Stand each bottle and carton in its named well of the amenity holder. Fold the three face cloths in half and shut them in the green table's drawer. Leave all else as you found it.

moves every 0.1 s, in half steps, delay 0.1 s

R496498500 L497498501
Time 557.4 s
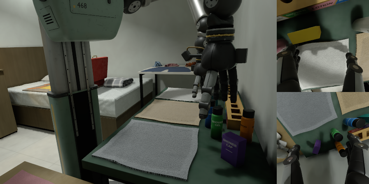C515 R548537355500600501567499575126t500425645i523574647m500574647r477574647e482437334 L577560465499600500434499425126t500576645i523426647m500426647r477426647e570425507

L497488501
L497474501
L497456501
L497442501
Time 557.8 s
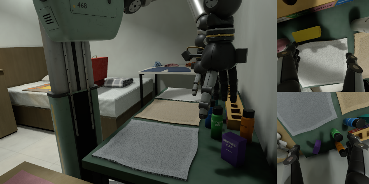C515 R548537355500600501567500575126t500425645i523574647m500574647r477574647e482437334 L577557465499600500434499425126t500576645i523426647m500426647r477426647e569424508

L497432501
L497430501
L497440501500494500500t500496500i500504500m500504500r500504500
L498458504502484501500t500493500i500508500m500508500r500508500
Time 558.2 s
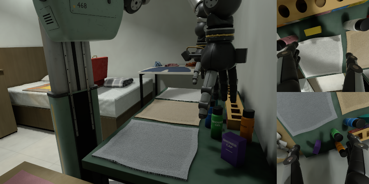C515 R548537355500600501567500575126t500425645i523574647m500574647r477574647e482437334 L577542465500600499434499425126t500576645i523426647m500426647r477426647e564416514

L498474504502474501500t500490500i500510500m500510500r500510500
L499486502501466503500t500489500i500510500m500510500r500510500
L497492501501464503500t500491500i500510500m500510500r500510500
L498490499499462502500t500492500i500504500m500504500r500504500
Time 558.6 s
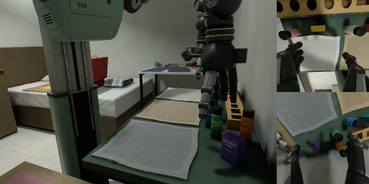C515 R548537355500600501567500575126t500425645i523574647m500574647r477574647e482437334 L577538465498600500451499413108t500564645i523438647m500438647r477438647e561413517

L497490501499462502500t500494500i500504500m500504500r500504500
L498492504499464502500i500499500m500499500r500499500
L498492504500464500500t500499501i500504500m500504500r500504500
L496492503500462500500t500503499i500501500m500501500r500501500
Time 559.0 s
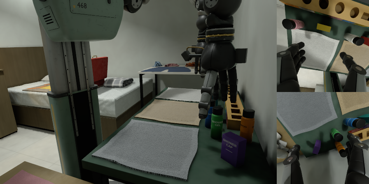C515 R548537356500600501566500575126t500425645i523574647m500574647r477574647e482437334 L578536466497600498478498402098t500558646i523442647m500442647r477442647e560414519

L497492501499462502500t500500499i500504500m500504500r500504500
L499490502501464503500t500499499i500501500m500501500r500501500
L498490504501464503500t500488501i500506501m500506501r500506501
L496492503499462502500t500499500i500501500m500501500r500501500
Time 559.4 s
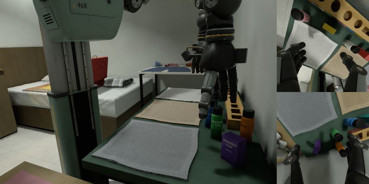C515 R548537355500600501567500575126t500425645i523574647m500574647r477574647e482437334 L578535466496600498507498400095t500558645i523445647m500445647r477445647e559415522

L496492503499462502500t500498500i500501500m500501500r500501500
R497498501 L497490501499464502500t500493500i500504500m500504500r500504500
L498490504499464502500t500501499i500499499m500499499r500499499
L498492504501462503500
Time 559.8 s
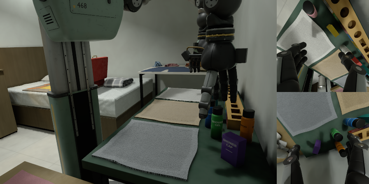C515 R548537356500600501567500575126t500425645i523574647m500574647r477574647e482437334 L578533466495600496534498406086t500552646i523448647m500448647r477448647e558417525

L499492502502462501500
L497492501500464500500i500499500m500499500r500499500
L497492501499464502500
L499492502499464502500t500501500
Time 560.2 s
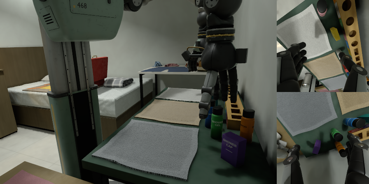C515 R548537355500600501567500575126t500425645i523574647m500574647r477574647e482437334 L578532466495600495560499420091t500555645i523446646m500446646r477446646e557418527

L501494503499462502500
L499494502499462502500t500499500i500501500m500501500r500501500
L499494502499464502500t500495500i500504500m500504500r500504500
L499494502500464500500t500492500i500508500m500508500r500508500
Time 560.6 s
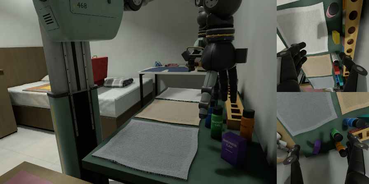C515 R548537356500600501567500575126t500425645i523574647m500574647r477574647e482437334 L579531467495600493580500440091t500555645i523446646m500446646r477446646e555420529

L499494502500464500500t500489500i500510500m500510500r500510500
L499494502498462499500t500491500i500505500m500505500r500505500e495498506
L499496502496462498500t500493500i500505500m500505500r500505500
L502496501496464498500t500504500i500502500m500502500r500502500
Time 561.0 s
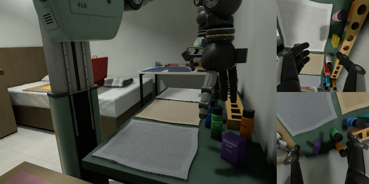C515 R548537355500600501567500575126t500425645i523574647m500574647r477574647e482437334 L579530467497600491594499465073t500546645i523455646m500455646r477455646e554420531

L502496501496464498500t500496500i500507500m500507500r500507500
L500496500496464498500t500503500i500503500m500503500r500503500
L500496500496464498500t500498500
L500496500496462498500t500496500i500502500m500502500r500502500
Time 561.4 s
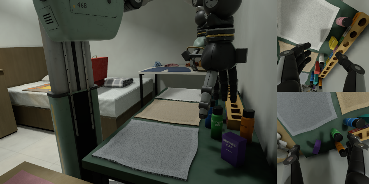C515 R548537356500600501567500575126t500425645i523574647m500574647r477574647e482437334 L580530467501599488600498492068t500545645i523459646m500459646r477459646e552419533

L501496498498462499500t500488499i500506500m500506500r500506500
L503498499498464499500t500498500i500499500m500499500r500499500
L502498501496464498500i500498500m500498500r500498500
L502498501496462498500
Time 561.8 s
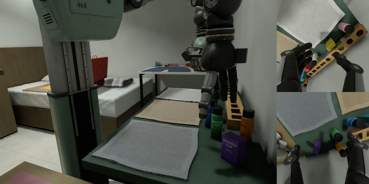C515 R548537355500600501567500575126t500425645i523574647m500574647r477574647e482437334 L581530466506599487598497521060t500540645i523461647m500461647r477461647e551420534

L501498498496464498500
L501498498496464500500
L503496499496464498500
L503498499498462499500
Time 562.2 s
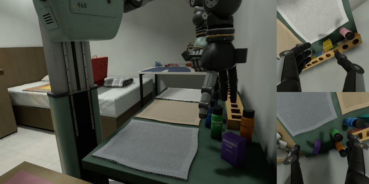C515 R548537356500600501567500575126t500425645i523574647m500574647r477574647e482437334 L583530466510599487588498548065t500542645i523459646m500459646r477459646e550420535

L501498498498462499500
L501498498496464498500
L503498499496464498500
L501498498496464498500
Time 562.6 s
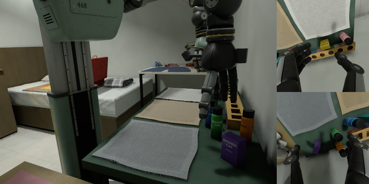C515 R548537355500600501567500575126t500425645i523574647m500574647r477574647e482437334 L584530466514598488571498571065t500542645i523459646m500459646r477459646e551422535

L501498498496464498500
L501498498498462499500
L503498499498468499500
L503498499498476499500
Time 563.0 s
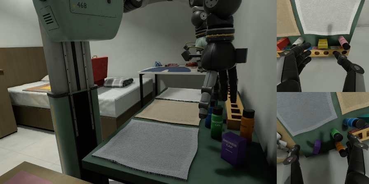C515 R548537356500600501567500575126t500425645i523574647m500574647r477574647e482437334 L585530465518598491548500588065t500543645i523459646m500459646r477459646e552425535

L498498499498486499500
hold
hold
L497496501500500500500
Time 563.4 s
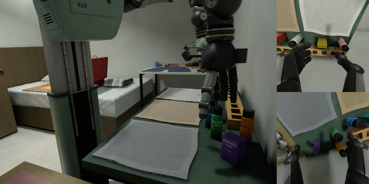C515 R548537356500600501567500575126t500425645i523574647m500574647r477574647e482437334 L585530465519598491540500592065t500543645i523459646m500459646r477459646e552427535

hold
R496498498500498500500t500502500i500498500m500498500r500498500
R497498496501492498500t500505500i500495500m500495500r500495500
R499500493500486496500t500508500i500492500m500492500r500492500
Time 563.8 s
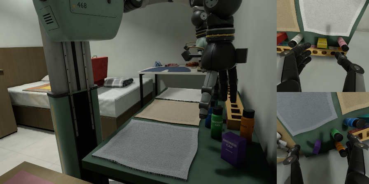C515 R548537355500600501565499576126t500426645i523572647m500572647r477572647e482437334 L586530465519598491540500592065t500543645i523459646m500459646r477459646e552427535

R499500488498480495500t500510500i500490500m500490500r500490500
R500500487498474495500t500510500i500489500m500489500r500489500
R500500487500470496500t500508500i500489500m500489500r500489500
R500500487501468494500t500507499i500489499m500489499r500489499
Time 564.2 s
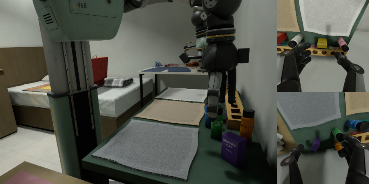C515 R549537353504600500552498586105t500437646i523560647m500560647r477560647e480436333 L585530465519598491540500592065t500543645i523459646m500459646r477459646e552427535

R501500485499470493500t500506499i500489499m500489499r500489499
R501500485499470493500t500506500i500489500m500489500r500489500
R501500485499470493500t500507499i500489500m500489500r500489500
R501500485500470496500t500509499i500494500m500494500r500494500
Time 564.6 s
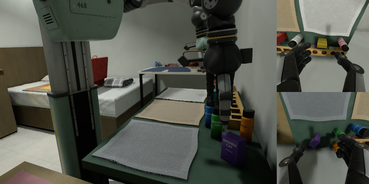C515 R550538350508600501530496595086t500443645i523547646m500547646r477547646e478435330 L585530465519598491540500592065t500543645i523459646m500459646r477459646e552427535

R499500484500470496500t500510500i500495500m500495500r500495500
R498500486499472493500t500510500i500497500m500497500r500497500
R500500487499472493500t500499500i500499500m500499500r500499500
R501500485498470495500t500505500i500495500m500495500r500495500e496492498
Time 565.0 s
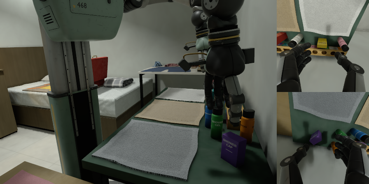C515 R550538346512599503508496600070t500453645i523541646m500541646r477541646e476434328 L586530465519598491540500592065t500543645i523459646m500459646r477459646e552427535

R502500483501470494500t500499500i500499500m500499500r500499500e496490498 Le502498496
R501500485501470494500t500504500e494496495
R499500484499470493500t500505500
R501500485499470493500t500508500i500497500m500497500r500497500
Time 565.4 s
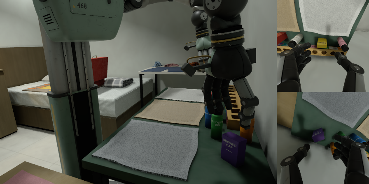C515 R551538343515599506484496599067t500454645i523539646m500539646r477539646e474432327 L586530465519598491540500592065t500543645i523459646m500459646r477459646e552426535

R501500485498470495500t500514498i500493499m500493499r500493499
R500498487498472495500t500502500i500501500m500501500r500501500
R499498488500478496500t500498500i500503500m500503500r500503500
R500500491500484496500
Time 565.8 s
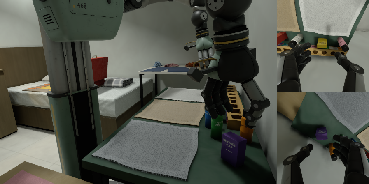C515 R552539340518598509463499593056t500463644i523537646m500537646r477537646e473432325 L586530465519598491540500592065t500543645i523459646m500459646r477459646e552426535

R499500497501492498500
hold
R496498500
hold
hold
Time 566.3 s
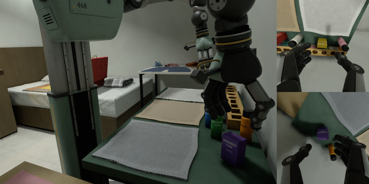C515 R552539339518598510458498591063t500459645i523540646m500540646r477540646e472432325 L586530465519598491540500592065t500543645i523459646m500459646r477459646e552426535

hold
R496498500
R494496499
R496496500
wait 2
R496500500t500501500
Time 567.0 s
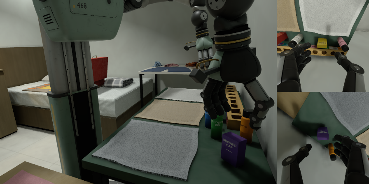C515 R552539339518598510458499591063t500459645i523540646m500540646r477540646e472431324 L585530465519598491540500592065t500543645i523459646m500459646r477459646e552426535

R496506500t500503500i500496500m500496500r500496500
R497514501t500505500i500498500m500498500r500498500
R497522501498500499500t500501500i500499500m500499500r500499500
R496528503t500502500i500499500m500499500r500499500
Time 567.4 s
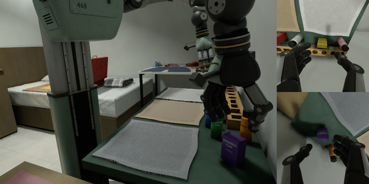C515 R552541339518598510458499591058t500461645i523538646m500538646r477538646e472432325 L585530465519598491540500592065t500543645i523459646m500459646r477459646e552426535

R496532503t500508499i500495500m500495500r500495500
R497532501t500501500i500499500m500499500r500499500
R497532501i500499500m500499500r500499500e507536504
R496530503498500499500e504534500
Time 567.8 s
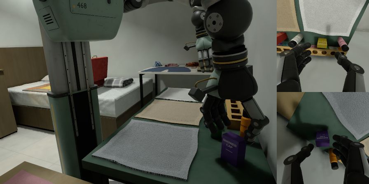C515 R552548340518598509458499591053t500465645i523535646m500535646r477535646e474437325 L586530465519598491540500592065t500543645i523459646m500459646r477459646e552426535

R497524501
R497516501
R497510501
hold
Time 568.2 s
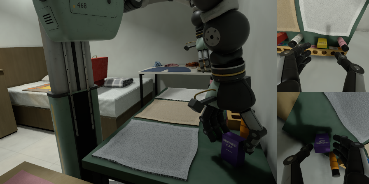C515 R552554340518598509458500591055t500463645i523536646m500536646r477536646e474443325 L585530465519598491540500592065t500543645i523459646m500459646r477459646e552426535

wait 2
Rt500503500i500497500m500497500r500497500
Rt500505500i500495500m500495500r500495500
hold
Rt500505500i500495500m500495500r500495500
Rt500505500i500495500m500495500r500495500
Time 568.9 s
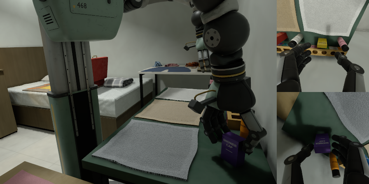C515 R552554340519598509458500591048t500466645i523532646m500532646r477532646e474443325 L586530465519598491540500592065t500543645i523459646m500459646r477459646e552426535

Rt500505500i500495500m500495500r500495500
Rt500502500i500499500m500499500r500499500
Rt500506499i500498500m500498500r500498500
Rt500509498i500497499m500496499r500497499
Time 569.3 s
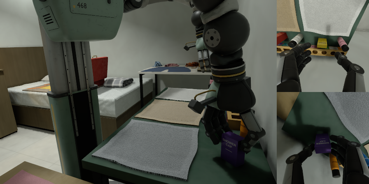C515 R552554340519598509458500591040t500470645i523527646m500528647r477527646e474443325 L585530465519598491540500592065t500543645i523459646m500459646r477459646e552426535

Rt500509498i500496499m500495499r500496499
Rt500508498i500496499m500493499r500496499
Rt500506499i500497500m500492499r500497500
Rt500504499i500499500m500493499r500499500
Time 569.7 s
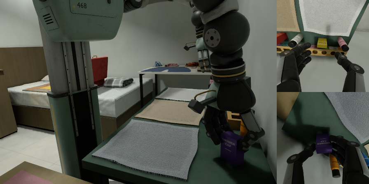C515 R552554340519598509458500591038t500474644i523524646m500529647r477524646e474443325 L585530465519598491540500592065t500543645i523459646m500459646r477459646e552426535

Rt500502500m500494499
Rt500501500i500501501m500495499r500501501
Ri500502501r500502501
Rt500501500
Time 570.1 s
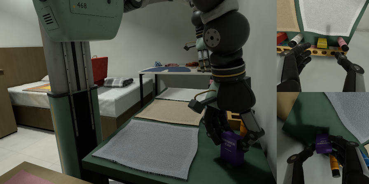C515 R552554340519598509458500591038t500473645i523524646m500529647r477524646e474443325 L586530465519598491540500592065t500543645i523459646m500459646r477459646e552426535

Rt500503500i500500499m500493499r500500499
Rt500507498i500498499m500491498r500498499
hold
Rt500508498i500498500r500498500
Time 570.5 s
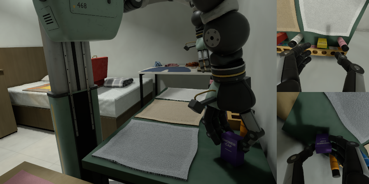C515 R552554340519598509458500591037t500473645i523523646m500528647r477523646e474443325 L585530465519598491540500592065t500543645i523459646m500459646r477459646e552426535

Ri500498500r500498500
Rm500491498
hold
R496492500t500506499m500492499
R496480500t500505499i500501500m500493499r500501500
R497466501
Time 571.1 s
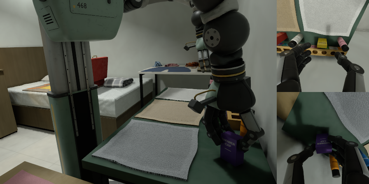C515 R552553340519598509458500591037t500474645i523521645m500529647r477521645e474443325 L586530465519598491540500592065t500543645i523459646m500459646r477459646e552426535

R497454501t500504499
R497446501500504500500t500503499
R498446504501510498500
R499452506503516499500m500491498
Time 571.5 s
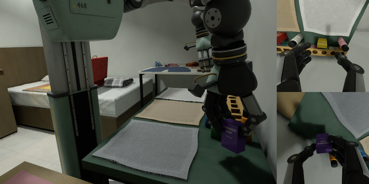C515 R552544340519598508459500591038t500474645i523522646m500529647r477522646e472437324 L585530465519598491540500592065t500543645i523459646m500459646r477459646e552426535

R501454507502526501500t500505499
R504456511502532501500
R503458513503532499500t500506499
R501458512503532499500
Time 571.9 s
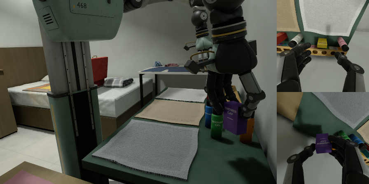C515 R553534342520598506476499597037t500473645i523522646m500528647r477522646e471432323 L585530465519598491540500592065t500543645i523459646m500459646r477459646e552426535

R502456510503532499500e502482505
R500460509503530499500e505480509
R498472508502522501500m500493498
R499482506502514501500t500505499m500493499
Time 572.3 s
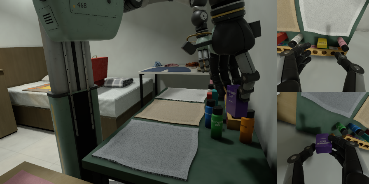C515 R554525344522597503500497600037t500473645i523522646m500528647r477522646e470428324 L585530465519598491540500592065t500543645i523459646m500459646r477459646e552426535

R499490502
Rt500504499m500492498
hold
Rm500492498
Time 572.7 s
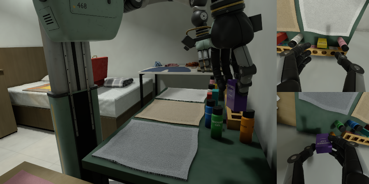C515 R554523345522598502506496600038t500474645i523522646m500529647r477522646e470427324 L586530465519598491540500592065t500543645i523459646m500459646r477459646e552426535

B499504501
B496515505
B492529510
B490538514
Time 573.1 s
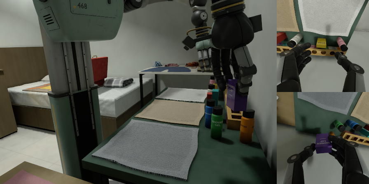C515 R555523346522598503506496600037t500473645i523522646m500528647r477522646e472427327 L586529467519598492540500592065t500543645i523459646m500459646r477459646e553426538

B489542515
B490537513
B493526509
B497511504
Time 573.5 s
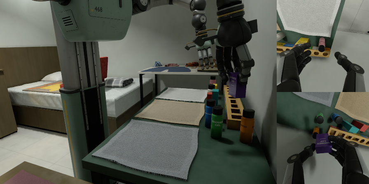C515 R569523370521598503501497600037t500473645i523522646m500528647r477522646e485427344 L594531492519598492536501593065t500543645i523459646m500459646r477459646e557426558

hold
hold
hold
hold
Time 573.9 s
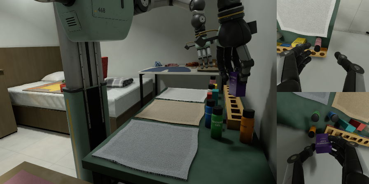C515 R569523370522598504501496600037t500473645i523522646m500528647r477522646e486427346 L593529493519598493535500594065t500543645i523459646m500459646r477459646e558427562

hold
hold
hold
hold
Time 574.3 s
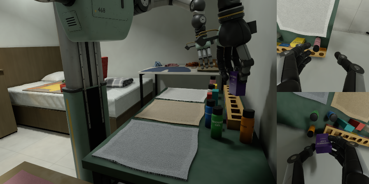C515 R570523373521598503501497600037t500473645i523522646m500528647r477522646e487427347 L595530495519598492535501594065t500543645i523459646m500459646r477459646e557426562

hold
R504500511500504500500
R512500526500510500500
R519500538500516500500
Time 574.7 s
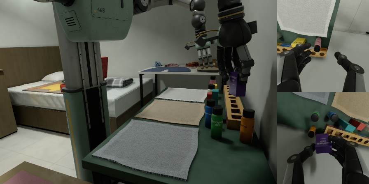C515 R570523372522598503502496600037t500473645i523522646m500528647r477522646e487428347 L594530493519598493535500594065t500543645i523459646m500459646r477459646e557426562

R522500542500520500500
R523502545500522500500
R524504545500524500500
R524504545500524500500
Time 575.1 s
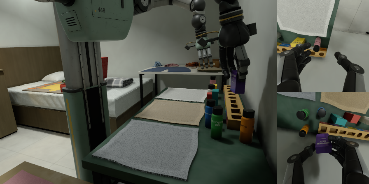C515 R575524381521598500516496599037t500473645i523522646m500528647r477522646e494430354 L594530494519598492535500594065t500543645i523459646m500459646r477459646e557426562

R524504545498522499500
R522514542498522499500
R519526538500520500500
R511536523500512500500
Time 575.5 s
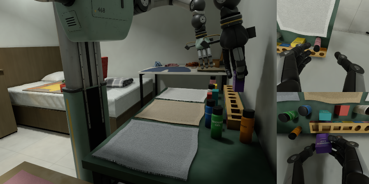C515 R581526391521598496533497594037t500473645i523522646m500528647r477522646e501433364 L594530494519598492535500594065t500543645i523459646m500459646r477459646e557426562

R504546511
R498550504e509528513
R497552501
R496540500
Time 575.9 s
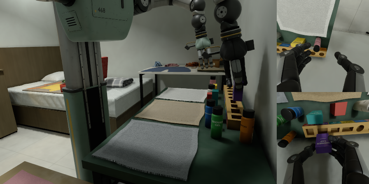C515 R583536395520598495538497592037t500473645i523522646m500528647r477522646e505440369 L594530494519598492535500594065t500543645i523459646m500459646r477459646e557426562

R497526501
R496512498
R496504500
hold
